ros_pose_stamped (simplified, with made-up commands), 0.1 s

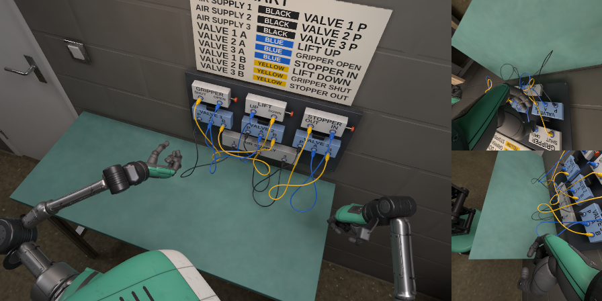R 479 -357 222, -24 -21 -95, 45 84 -30, 13, tips 17 28 107, 17 67 107, 7 44 74, -10 40 66, -21 39 59. L 550 217 300, 100 0 0, 0 59 81, 29, tips 15 -25 124, 24 -69 125, 6 -69 125, -10 -40 66, -22 -39 59. Base. Camera 47 -154 1104, 56 21 -80, 34 -94 -1
right_pose: {position: {x: 0.4786, y: -0.3572, z: 0.2221}, orientation: {x: -0.249, y: -0.955, z: 0.135, w: 0.089}}
right_gripper: {position: 0.0126}
right_thumb: {thumb_x: 0.0171, thumb_y: 0.0276, thumb_z: 0.1066}
right_index: {index_x: 0.0175, index_y: 0.0666, index_z: 0.1075}
right_middle: {middle_x: 0.0066, middle_y: 0.0438, middle_z: 0.0738}
right_ring: {ring_x: -0.0102, ring_y: 0.0397, ring_z: 0.0657}
right_little: {little_x: -0.0212, little_y: 0.0394, little_z: 0.0595}
left_pose: {position: {x: 0.5495, y: 0.2168, z: 0.3001}, orientation: {x: 0.322, y: 0.630, z: 0.320, w: 0.630}}
left_gripper: {position: 0.0290}
left_thumb: {thumb_x: 0.0147, thumb_y: -0.0246, thumb_z: 0.1244}
left_index: {index_x: 0.0237, index_y: -0.0686, index_z: 0.1253}
left_middle: {middle_x: 0.0065, middle_y: -0.0688, middle_z: 0.1251}
left_ring: {ring_x: -0.0099, ring_y: -0.0403, ring_z: 0.0660}
left_little: {little_x: -0.0217, little_y: -0.0390, little_z: 0.0593}
base: {forward: 0.0000, left: 0.0000, turn_left: 0.000}

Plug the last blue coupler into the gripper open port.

finished: true
